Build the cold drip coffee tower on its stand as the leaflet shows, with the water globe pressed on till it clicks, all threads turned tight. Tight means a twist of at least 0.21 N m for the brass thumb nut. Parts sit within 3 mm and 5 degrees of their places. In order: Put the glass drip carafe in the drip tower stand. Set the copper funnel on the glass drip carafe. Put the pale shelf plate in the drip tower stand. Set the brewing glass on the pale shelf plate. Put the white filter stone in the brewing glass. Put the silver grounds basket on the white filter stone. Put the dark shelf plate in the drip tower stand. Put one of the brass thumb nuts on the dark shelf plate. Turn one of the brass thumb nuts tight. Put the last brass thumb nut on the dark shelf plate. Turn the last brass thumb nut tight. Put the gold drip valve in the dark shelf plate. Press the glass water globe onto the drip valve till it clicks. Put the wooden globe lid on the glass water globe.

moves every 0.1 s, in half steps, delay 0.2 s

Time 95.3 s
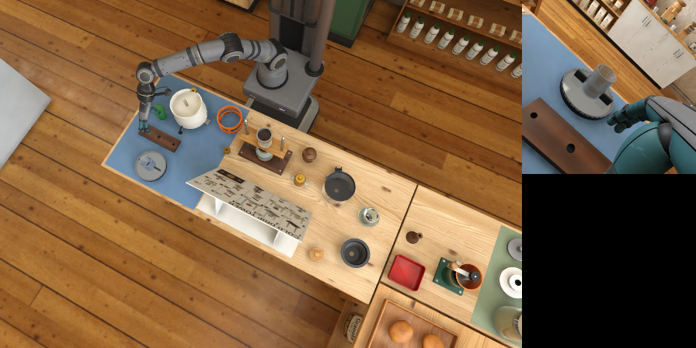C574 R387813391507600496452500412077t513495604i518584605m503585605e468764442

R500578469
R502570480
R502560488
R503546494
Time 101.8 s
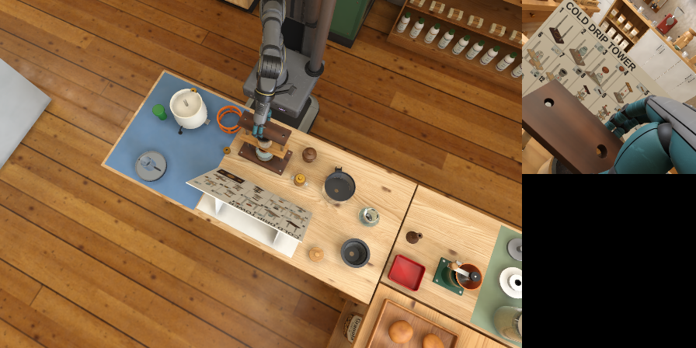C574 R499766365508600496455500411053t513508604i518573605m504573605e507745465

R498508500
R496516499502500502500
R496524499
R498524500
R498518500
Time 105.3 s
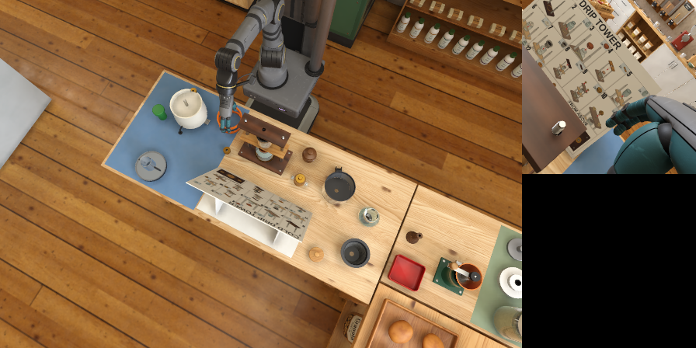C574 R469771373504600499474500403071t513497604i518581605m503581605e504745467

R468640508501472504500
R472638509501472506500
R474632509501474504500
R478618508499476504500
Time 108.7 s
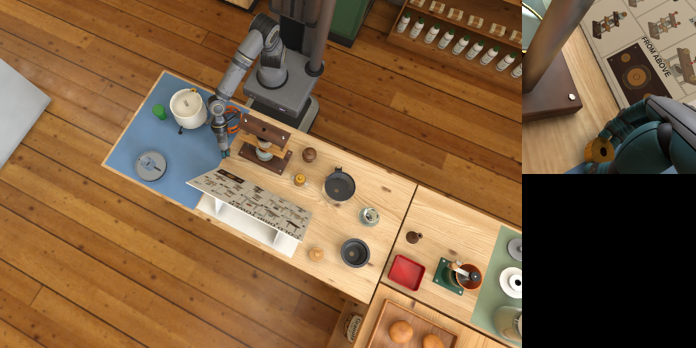C574 R459831369500600500505500400025t513519605i518558606m504556606e499748448

R500496502t500510498
R500474502t500510498i499494499m500498499
R502448502500502500500t501510498m500497499
R503412505i499493498
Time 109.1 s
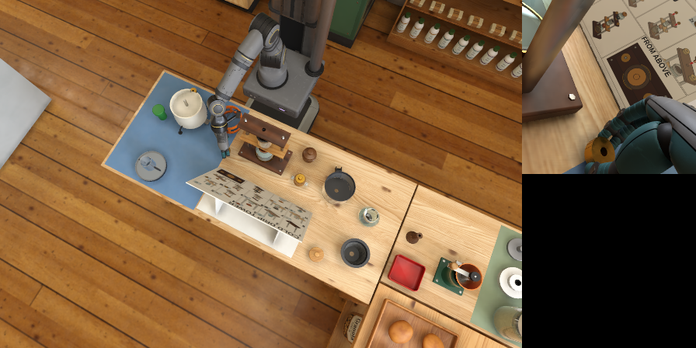C574 R459831369500600500505500400024t513520604i518557606m504557605e499748448

R506386511500504500500
R509368516500506500500t501511498i500492498m500496499
R511360518500508500500t501513497i500492498
R513358519502508500500i500491498
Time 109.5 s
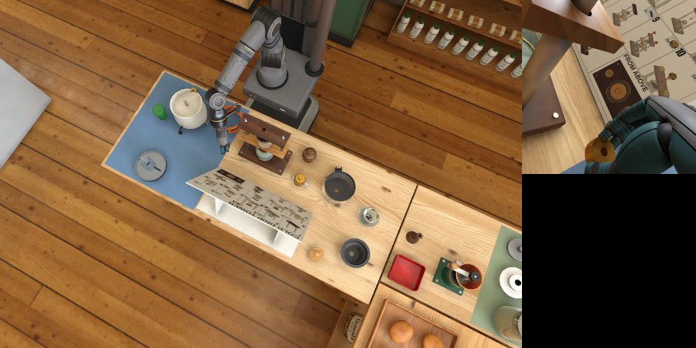C574 R460817370500600500504500400024t513521605i517557605m503556605e501747454

R515358517502508500500
R517358517500508500500
R519358516500510500500
R524358515500510500500
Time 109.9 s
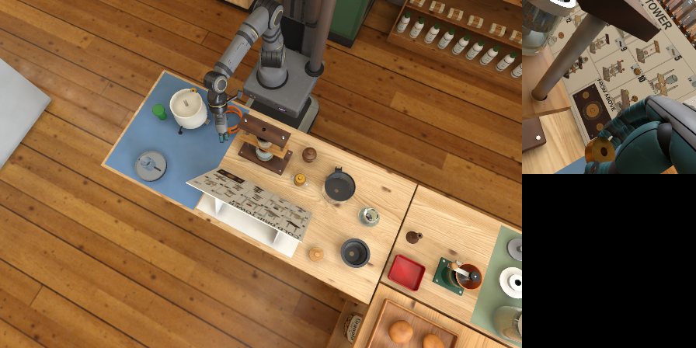C574 R462794372500600500499500400023t513521605i518557605m503556605e503745463

R530360512500510500500
R543366508500512500500
R558378503500512498500
R581406493500512498500
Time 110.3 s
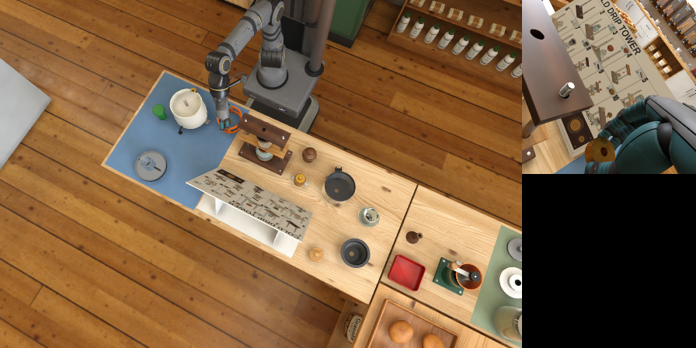C574 R467771375500600500494500400023t513521605i518557606m503556605e504745466

R601436483500510498500
R619468474500510500500
R628492469500510500500
R633510466500510500500
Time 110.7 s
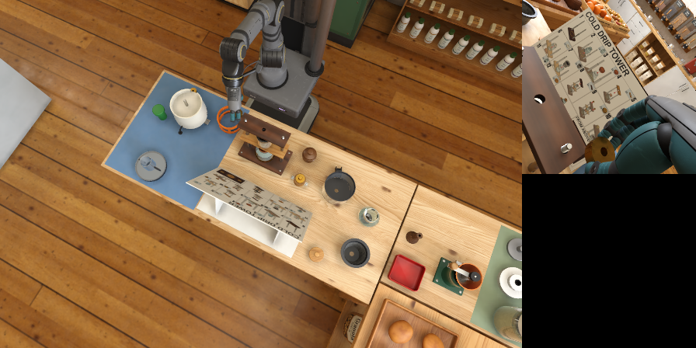C574 R480757373500600500487500401023t513521605i518557606m503556605e504745465

R631520466500510500500
R618520467498508500500
R599518474498508498500
R565512482
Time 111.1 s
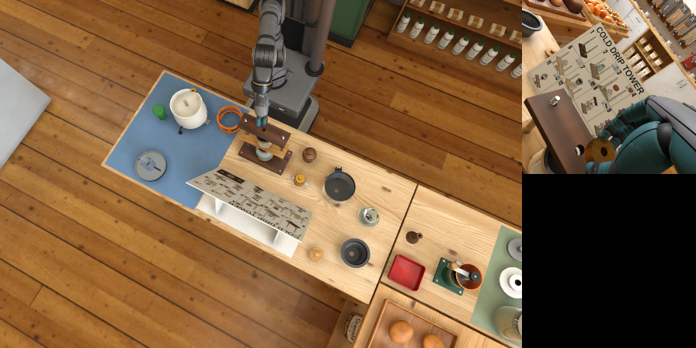C574 R501758368499600500481500402023t513521605i518557606m503556605e506745465

hold
hold
hold
R498498500500500500500
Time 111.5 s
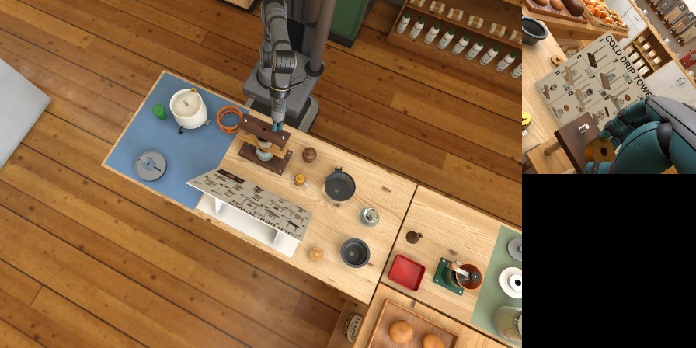C574 R512760365500600500479500402023t513521605i518557606m503556605e508745463

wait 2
R504502480
R511504461
R516508450
R515512452
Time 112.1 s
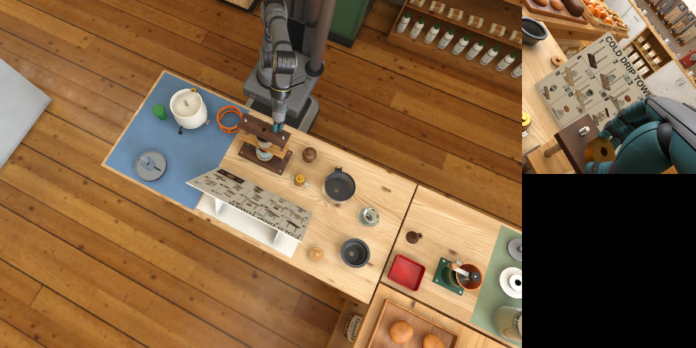C574 R512760364500600500479500402023t513521605i518557606m503556605e508745462

R510516467
R504520480
R501526492
R498528498500504500500
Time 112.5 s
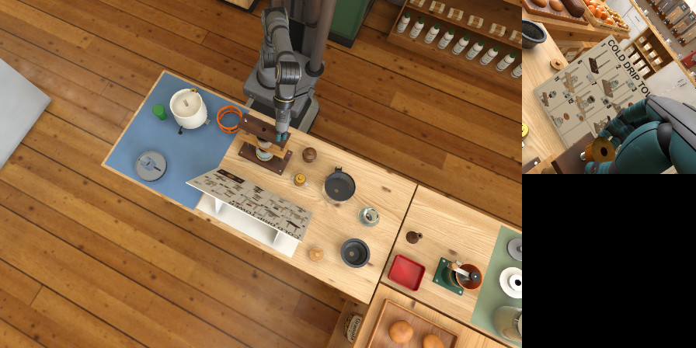C574 R515762357500600500479500402023t513521605i518557606m503556605e508746455

R498520500500520500500
R496512501500538500500
R496504499500552500500
R496502499500560500500t503513497
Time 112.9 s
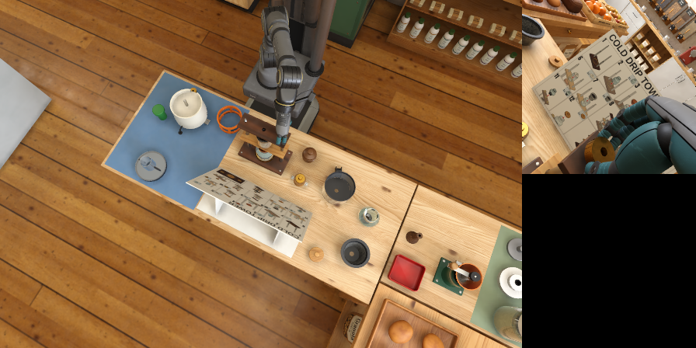C574 R515766356500600500473500404023t513521605i518556606m503556605e509746455

R496502499500562500500
R496502499500560500500
R496502499500544500500
hold
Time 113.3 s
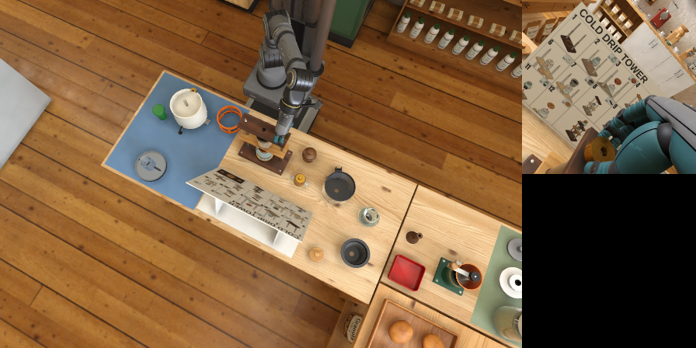C574 R515766356500600500445500417023t513521605i518556606m503556605e510747452

hold
hold
hold
hold
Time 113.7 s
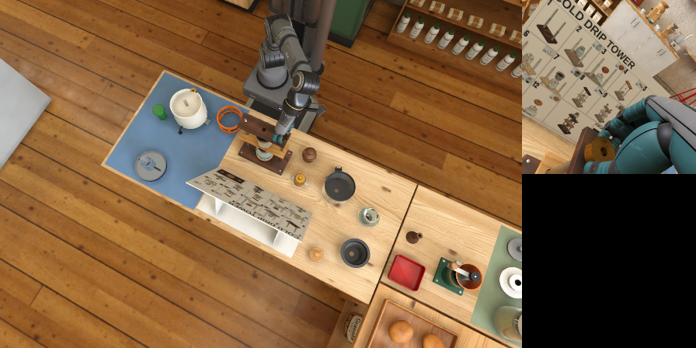C574 R515766356500600500433500426023t514521605i518556606m503555605e511748449

Rt500507499i499496499m500498499
Rt500499500i500499500m500499500
Ri500501500m500501500
Rt500499500i500502500m500502500
Rt500499500i500503500m500503500
Rt500498500i500503500m500504500
Rt500492499i500508500m500509500
Rt500488499i500512499m500513500
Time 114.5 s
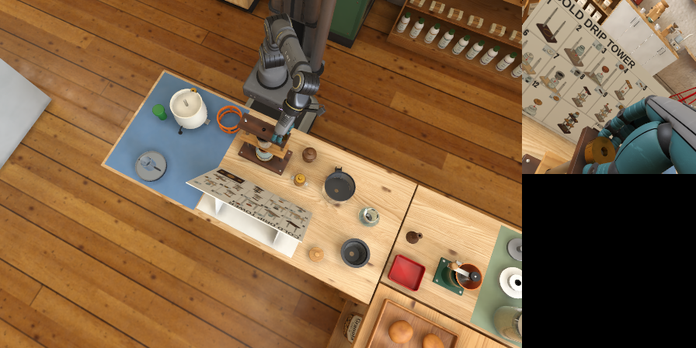C574 R515767356500600500433500426028t513518605i518559606m503557605e511748448

Ri500511500m500512500
hold
Ri499503500
hold
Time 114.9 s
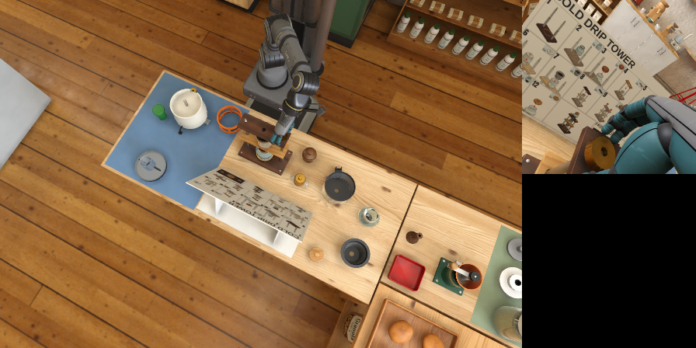C574 R515767356500600500433500426049t513508604i518570605m503569605e511748448

hold
hold
R484500499
R460500495
R459502490500498500500
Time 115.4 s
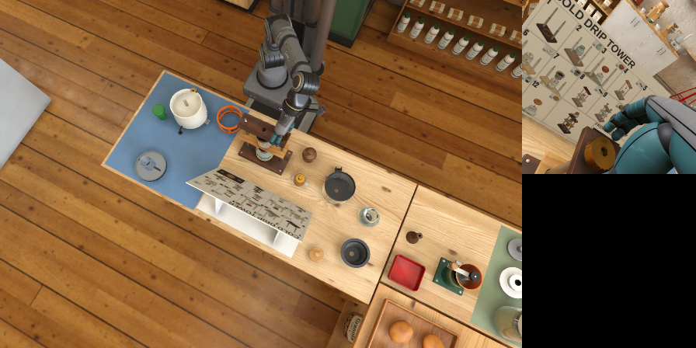C574 R515767356500600500433500426054t513506604i517573605m503572605e511748448

R481502482500492500500
R507500475500488500500
R519500467500484500500t500501501
R515500462500484500500
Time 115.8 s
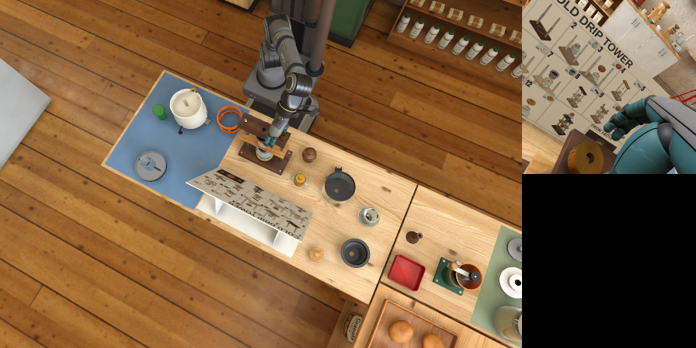C574 R510767354500600500434500424056t512504604i517573605m503572605e510748448

R506500458500484500500t504505501
R491500462500484500500t504509501
R478500467500484500500t503512501
R467500480498484500500t499514501
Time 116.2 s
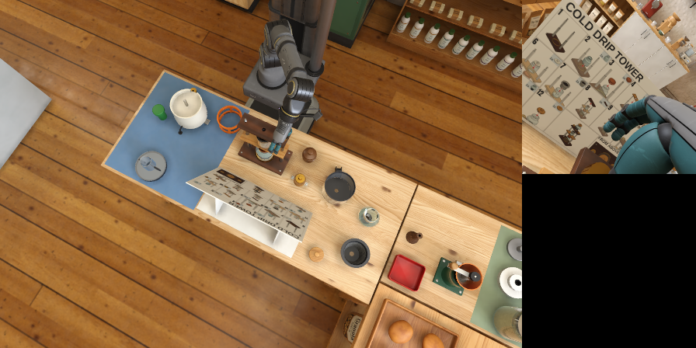C574 R513767349500600500442500419063t513498604i517573605m503572605e511749444

R463500493498484500500t495514500
R466500510500482500500t492511500
R475502524500482500500t490505499
R492502531500482500500t490500499
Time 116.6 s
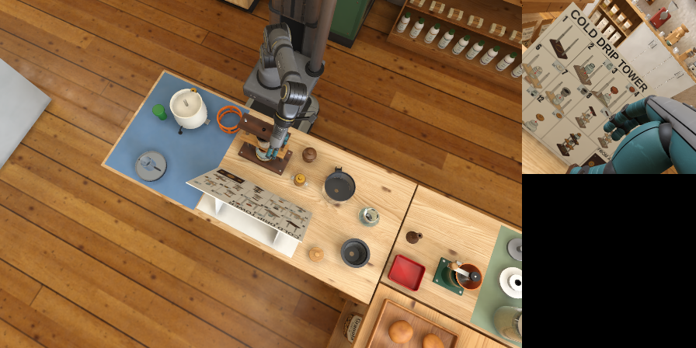C574 R509767346500600500449500414049t521511605i517573605m503572605e510750441

R508500534500482500500t492495500
R521500530500482500500t494491500
R530500522500482500500t497488500
R537500509500482500500t501488500
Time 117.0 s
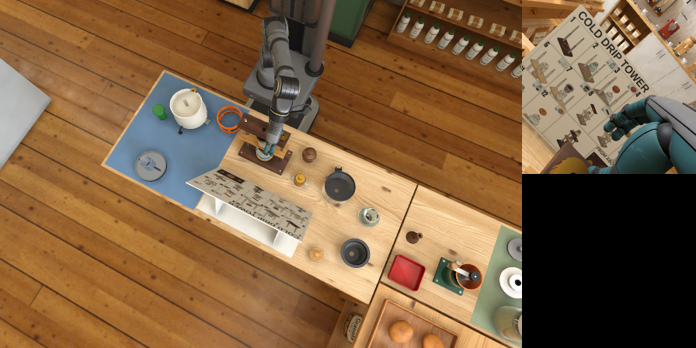C574 R508767350500600500457500410043t509517604i517573605m503572605e508748447

R538500493500482500500t504489500
R534500480500482500500t507492501
R526500468500482500500t510497501
R513500464500484500500t512501501
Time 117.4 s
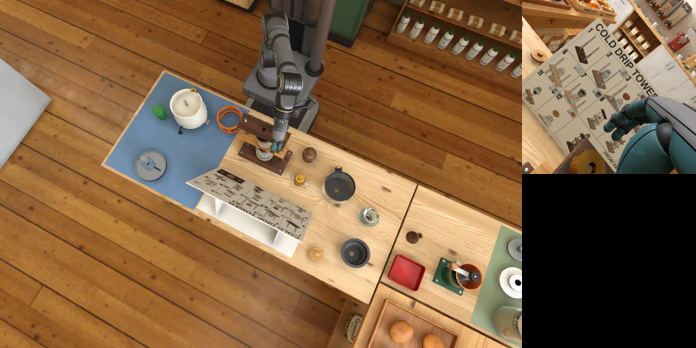C574 R513767351500600500467500406057t503503603i517573605m503572605e509747450

R497500461500484500500t511507501
R480502468500484500500t505510501
R469502480500484500500t499510500
R466500496500482500500t496510500
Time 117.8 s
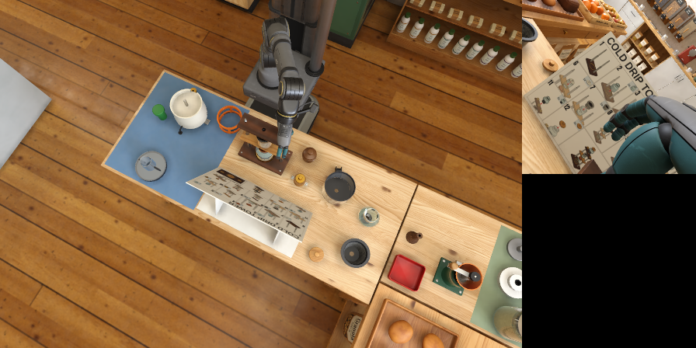C574 R516767346500600500476500403062t519498604i517573605m503572605e509749445

R468500510500482500500t494508500
R473502523500482500500t490504501
R485502534500482500500t488497501
R503502537500482500500t487491501
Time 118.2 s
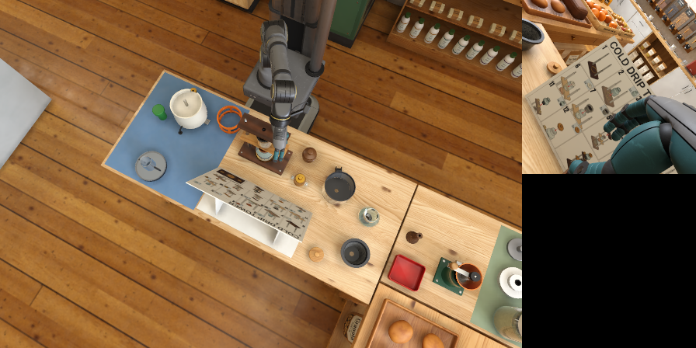C574 R512766345500600500484500401045t525515603i517573605m503572605e508749444

R520504534500482500500t487485500
R532502526500482500500t491481500
R540500514500482500500t497482500
R539500497500482500500t503487500
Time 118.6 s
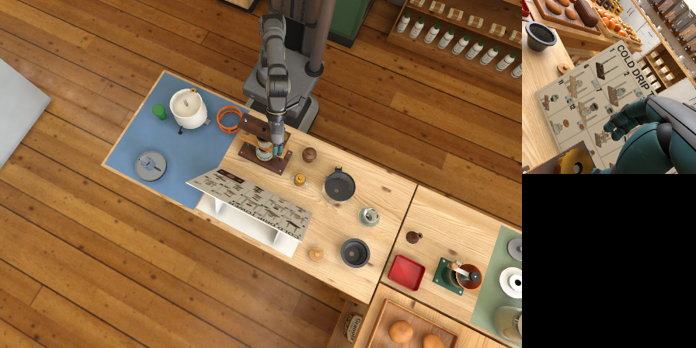C574 R511767350500600500494500400046t506514603i517573605m503572605e507747449

R534500482500482500500t506494500
R522500472500482498500t507499501
R511500465500482498500t508503501
R495502464500484500500t507508501
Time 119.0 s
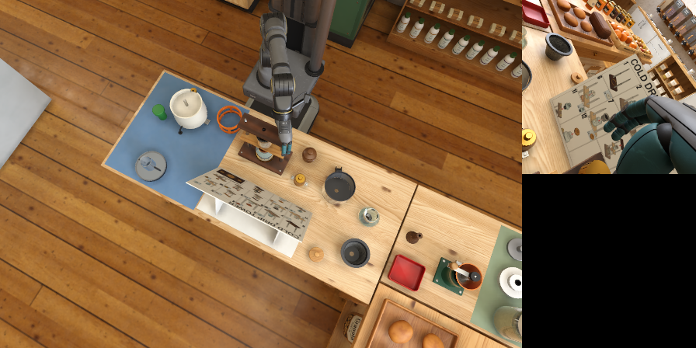C574 R517767350499600500504500400065t506496603i517573605m503572605e507747450

R482502468500484500500t502512501
R469502480500484500500t496513501
R464500495500482500500t493511500
R464500509500482500500t487512500
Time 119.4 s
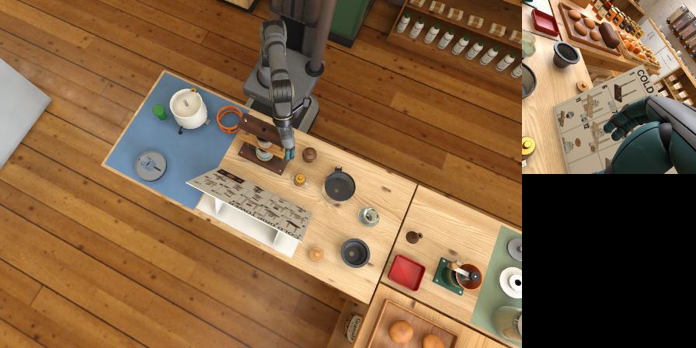C574 R518767345500600500513500401062t523498604i517573605m503572605e507749444

R467502522500482500500
R480502533500482500500t482498501
R496504540500480500500t484490501
R515502538500480500500t489483501
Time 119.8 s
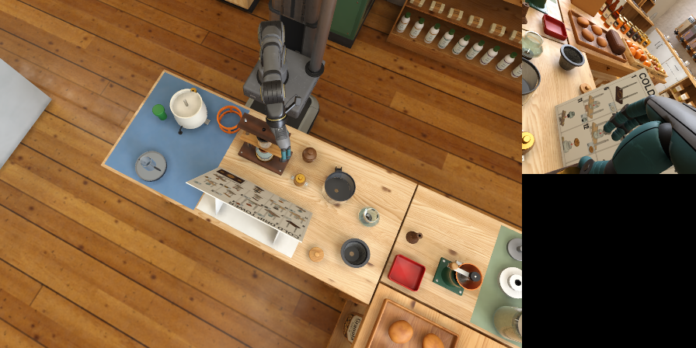C574 R514766346500600500521500402038t518522603i517573605m503572605e505749444

R529502528502482500500t496481501
R534502513500482500500t501484500
R537500497500484500500t506489500
R534500484500482500500t509496501
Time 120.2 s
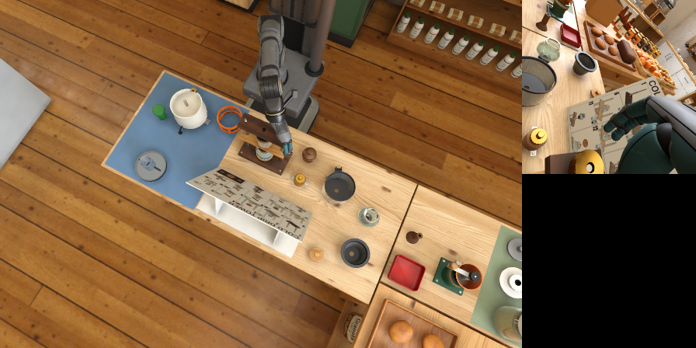C574 R516767351500600500531500405054t501506603i517573605m503572605e505748448

R528500473500484500500t512501501
R522500461500482500500t515506502
R516500446500484498500t517511502
R504502446500482498500t517518503
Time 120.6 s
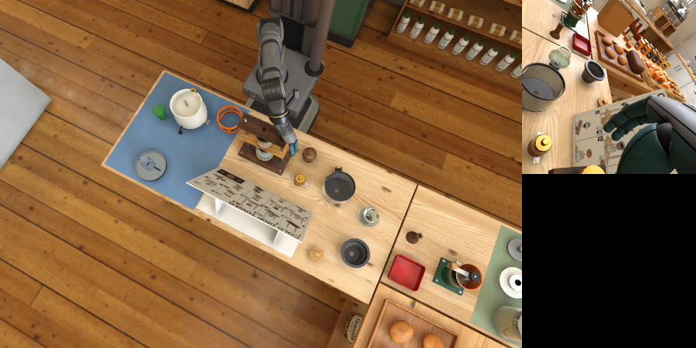C574 R519767350499600500540500408069t501491602i517573605m503572605e505749446

R486504455500484498500t515525502
R465510481498484498500t511528501
R460510507498484498500t505532500
R466512518498486498500t501532499
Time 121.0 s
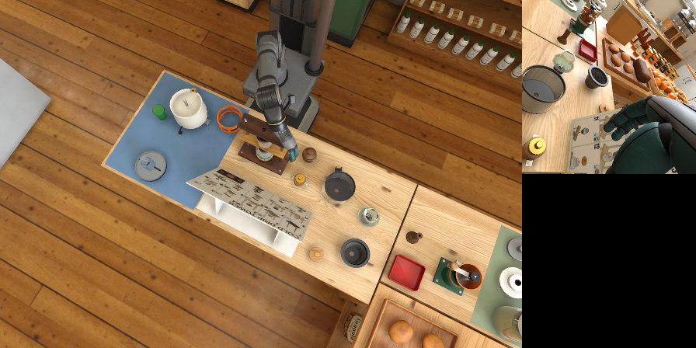C574 R518765345499600501549501413074t519486602i517573605m503572605e503753436

R477514514t496527498
Rt493521498
Rt490517498
Rt489515499
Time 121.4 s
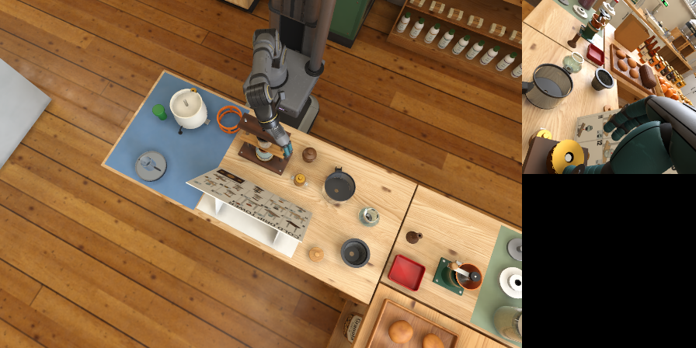C574 R513765348500600501555501417054t529506603i517573605m503572605e501752437

Rt487514499
Rt485513499
Rt485512499
Rt490502500
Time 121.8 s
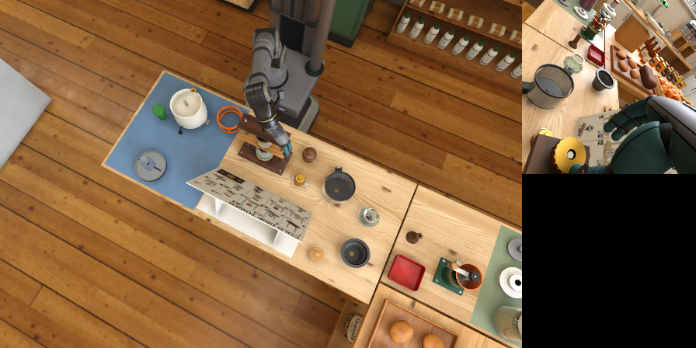C574 R513765349500600501555501417048t521512603i517573605m503572605e501752438

Rt498490502
R500498502t502487502
R511500516500496500500t503489502
R525500531500490500500t502494501
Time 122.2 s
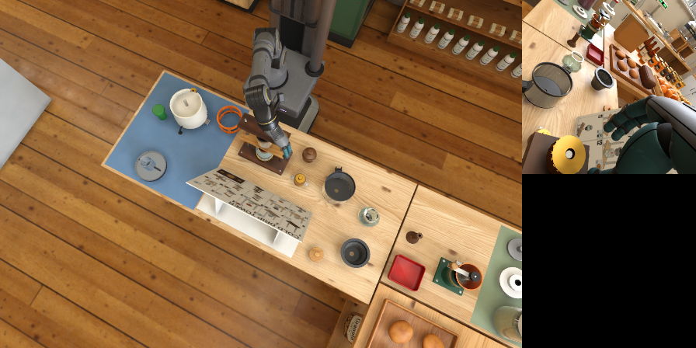C574 R513767347500600500555500417045t510515603i517573605m503572605e501752439

R534498537500486500500
R537498531500484500500
R539498518500482500500
R541498508500484500500t504503500
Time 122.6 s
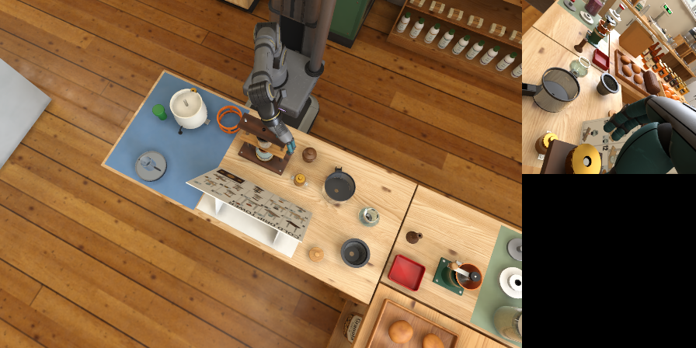C574 R516767352500600500559500420056t510505604i517573605m503572605e502750443

R532500514t506505500
R512500523500498500500t505509500
R476502522500498500500t503509500
R444500516500498500500t500504500
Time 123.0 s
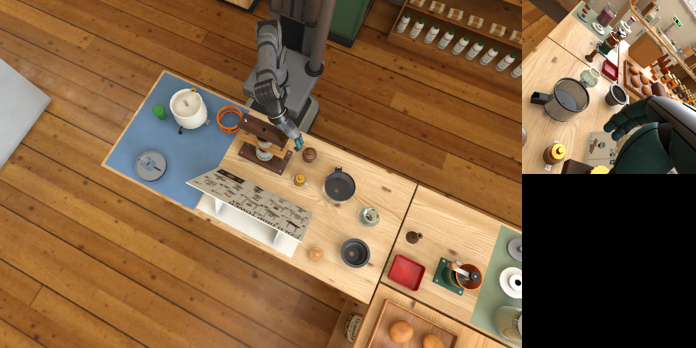C574 R522767354500600500566500424058t514502604i517573605m503572605e503749444

R446500506t498500500
Rt498498500
hold
hold
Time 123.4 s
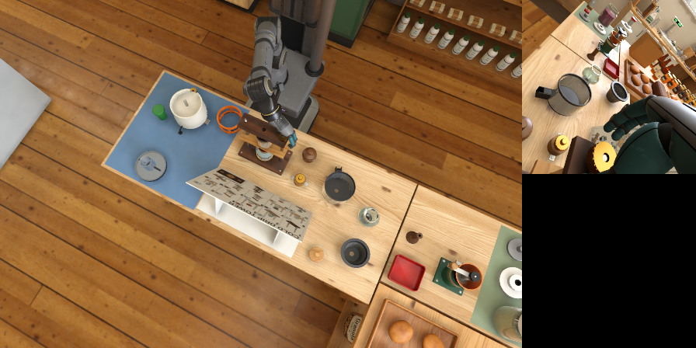C574 R516767357500600500566500425052t514508604i517573605m503572605e503748447

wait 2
R498500500t499506500i500495500m500495500
hold
Rt500506500i500495500m500495500
R498500500t500505500i500495500m500495500
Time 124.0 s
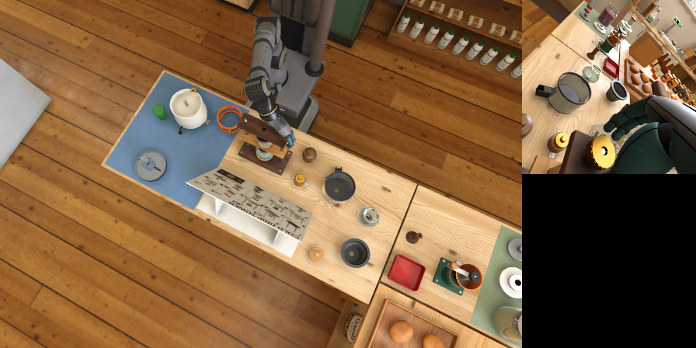C574 R515767357500600500566500425052t513507604i517572605m503572605e502748447

Rt500504500i500495500m500495500
R498500500t500504500i500495500m500495500
Rt500504500i500495500m500495500
Ri500495500m500495500
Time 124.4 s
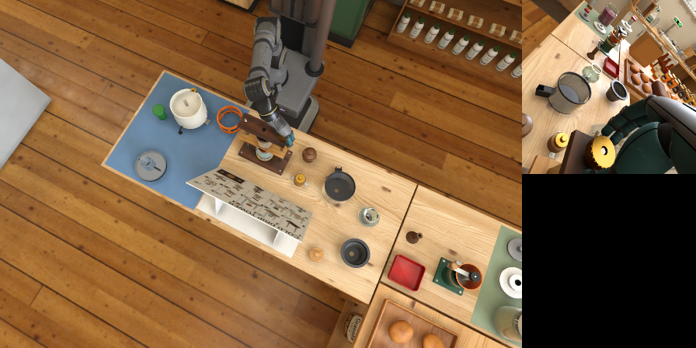C574 R515767356500600500566500425039t513514604i517565605m503565605e502748447

Rt500503500i500495500m500495500
Rt500503500i500495500m500495500
Rt500503500i501500500m500495500
Rt500504500m500497500
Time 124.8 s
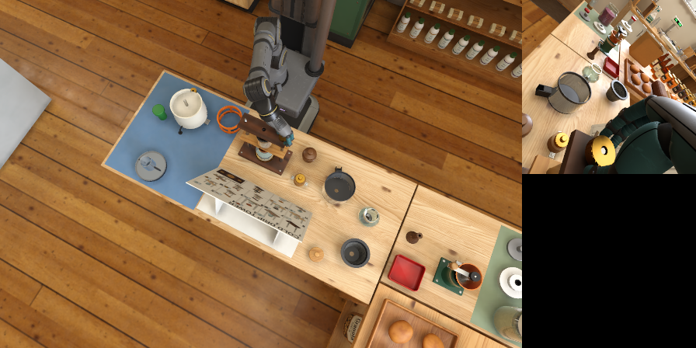C574 R515767356500600500566500425029t513518604i517559605m503559605e502748447

Rt500506499i500494499m500498499
Rt502521494i499484496m501493497
Rt503529488i499478492m501489495
Rt503528489i499480493
Rt504528489i499479492m500488496
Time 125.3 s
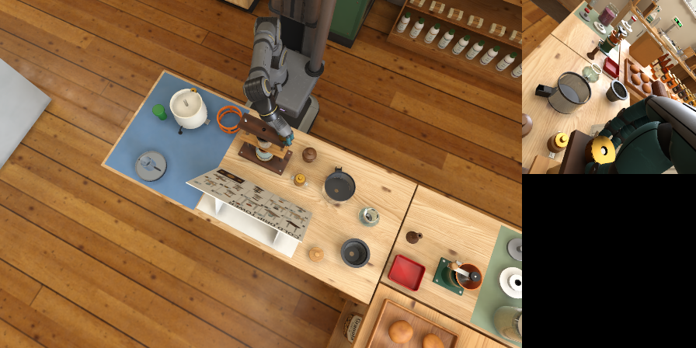C574 R515767356500600500566500425023t512521604i518557605m503556605e502748447

hold
R498498502500512500500t504528489
R498500502500532500500t504530487i498478491
R500500502500552500500t504529488i498478492
R498500502500564500500t505532486i497477491m501489495
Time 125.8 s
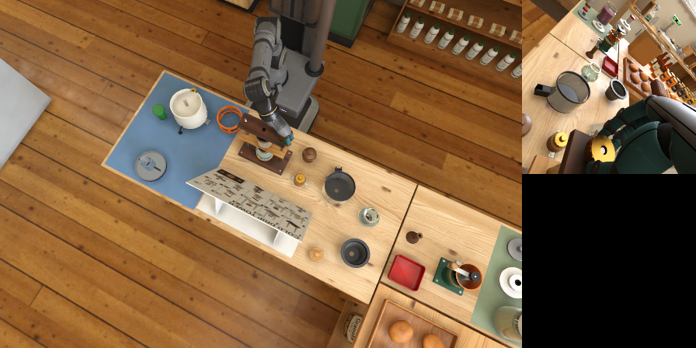C574 R515767356500600500564500423021t512522604i519557605m502555605e502748447

R498498500500570500500t507535483i497474489m501487494
R498498500500572500500t509538480i498472487m502486494
R496498499498574500500
R496498499498574500500t510538480
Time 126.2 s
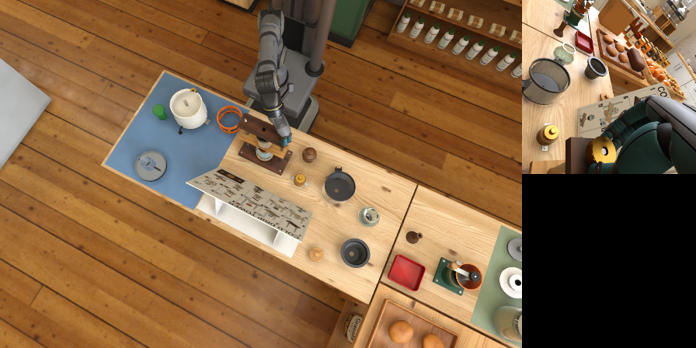C574 R515767356500600500534500406021t509522604i516557605m502554605e505747453

R498498500498560500500t512538480
R496498501500540500500
R496498501
hold
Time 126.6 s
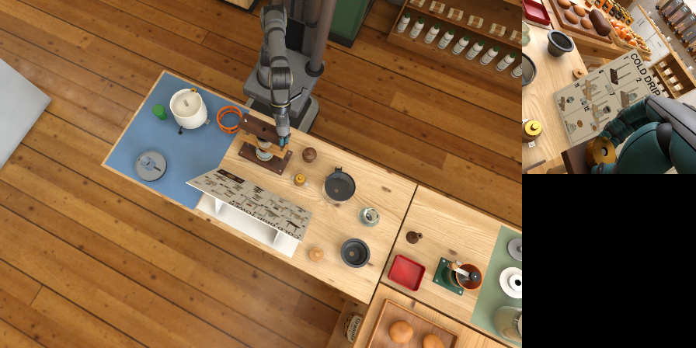C574 R515767356500600500498500400021t508522604i518556605m504555605e507746457

hold
hold
R500498500500520500500
R500498500500538500500t509539479m500487494
